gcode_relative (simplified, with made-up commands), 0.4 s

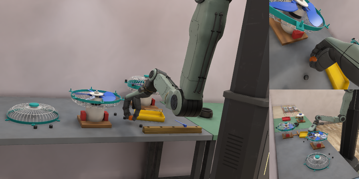R 535 -222 38, 0 0 -100, 100 -6 0, 18, tips 19 37 148, 31 72 149, 8 76 150, -14 52 68. Base. Camera -369 885 466, 62 -76 -20, -75 -65 12

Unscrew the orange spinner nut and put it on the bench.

G91 G1 X-0.4 Y-0.3 Z-14.7 A-0.1 B0.0 C-0.6 S3.6
M100 (thumb) -1.0 -3.8 1.7
M100 (index) 0.1 1.7 1.0
M100 (middle) 0.3 2.4 0.8
